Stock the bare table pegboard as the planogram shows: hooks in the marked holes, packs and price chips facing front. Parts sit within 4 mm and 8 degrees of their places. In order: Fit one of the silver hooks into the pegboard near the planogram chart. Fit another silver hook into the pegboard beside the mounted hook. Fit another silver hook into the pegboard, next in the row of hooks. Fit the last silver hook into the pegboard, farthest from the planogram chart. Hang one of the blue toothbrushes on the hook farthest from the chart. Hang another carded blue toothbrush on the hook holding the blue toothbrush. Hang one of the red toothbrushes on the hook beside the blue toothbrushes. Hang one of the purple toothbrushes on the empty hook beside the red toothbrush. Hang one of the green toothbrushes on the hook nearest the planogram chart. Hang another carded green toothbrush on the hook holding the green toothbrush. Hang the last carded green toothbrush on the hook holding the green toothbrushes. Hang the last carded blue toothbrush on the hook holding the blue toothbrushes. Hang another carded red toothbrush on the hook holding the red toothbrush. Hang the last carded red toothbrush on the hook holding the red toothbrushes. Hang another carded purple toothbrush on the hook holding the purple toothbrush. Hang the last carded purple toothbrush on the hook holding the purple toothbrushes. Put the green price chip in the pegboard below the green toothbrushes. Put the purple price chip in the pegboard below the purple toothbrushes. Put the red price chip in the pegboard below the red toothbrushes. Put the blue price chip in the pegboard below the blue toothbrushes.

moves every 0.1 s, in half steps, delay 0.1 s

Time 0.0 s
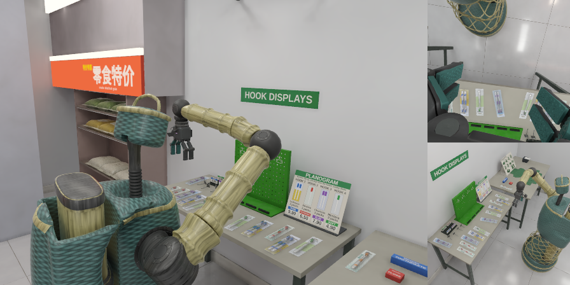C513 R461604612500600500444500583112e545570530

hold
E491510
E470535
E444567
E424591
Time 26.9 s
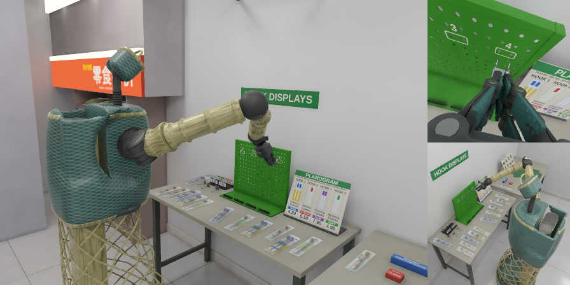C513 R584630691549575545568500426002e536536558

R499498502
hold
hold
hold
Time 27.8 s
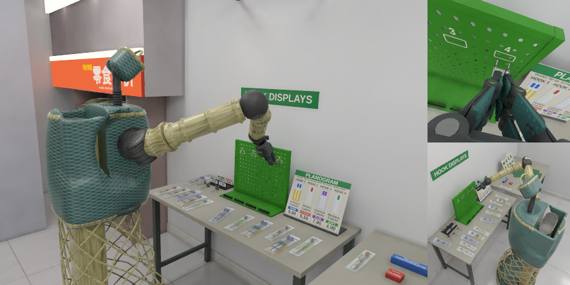C513 R585629692549574545568500426002e536536559

R503498509
R505498511
R506496509
R506496506
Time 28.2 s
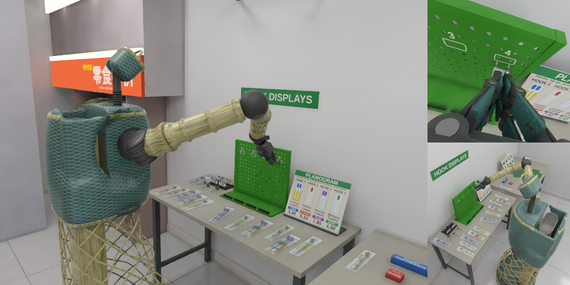C513 R586629694549574545567501426002e536536561

R506496506
R507496507
R506496506
R504496505
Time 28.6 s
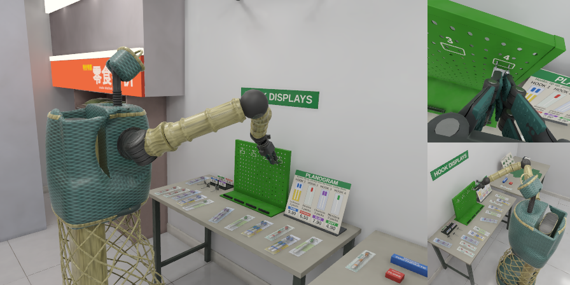C513 R588628695549574545567501426002e537536562

hold
R501498503
hold
hold
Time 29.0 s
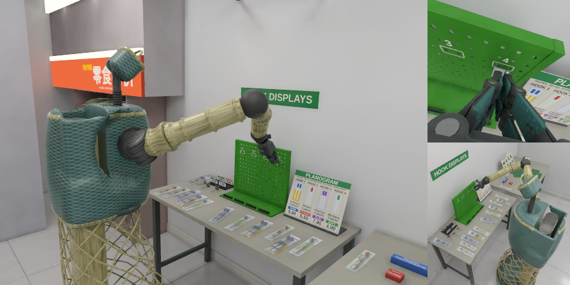C513 R589628696549574545567501426002e537536563

hold
R498502499504502493500
R498506499511502488500
R498512499518500481500
R497518498522500474500
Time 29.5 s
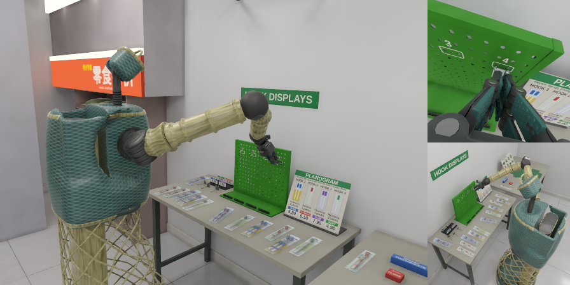C513 R589629696554569548566500425002e538541559

R499520497527500470500
R498522499529500467500
R499522502530500465500
R501522503532498466500
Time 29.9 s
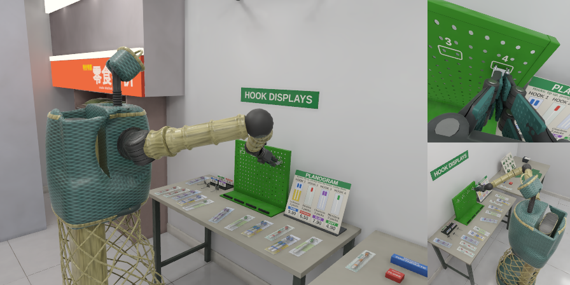C513 R588633695566548558566500425002e541557552

R501522503532498466500
R503522499530500465500
R505522503530500465500
R506522506530500465500
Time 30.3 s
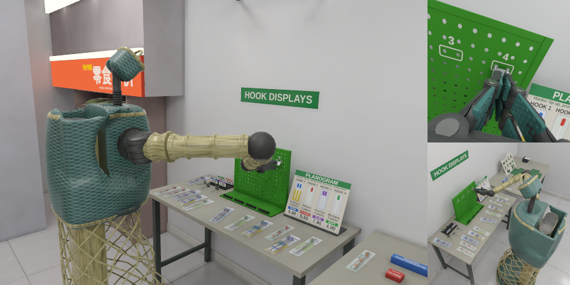C513 R589637696574517565566500425002e544578549

R504522508529500467500
R506522509528498468500
R504516508523498472500
R502512504518500481500
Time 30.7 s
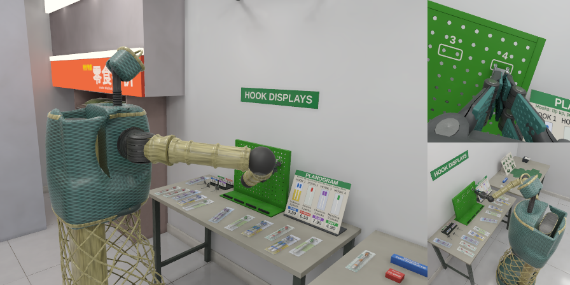C513 R591642697573481566567501426002e546596555

R501506503
hold
R497502501498500499500
hold
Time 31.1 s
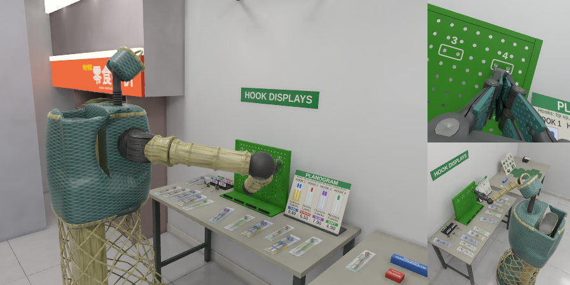C513 R591643698572473564567501426002e546598557

hold
R499498502500500500500
hold
hold
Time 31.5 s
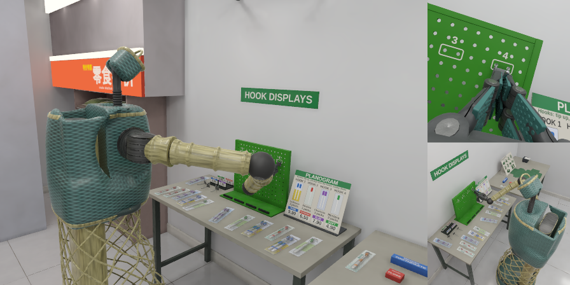C513 R591643698571472564567501426002e546598558

R500500500
R500500500500500500539
hold
hold
hold
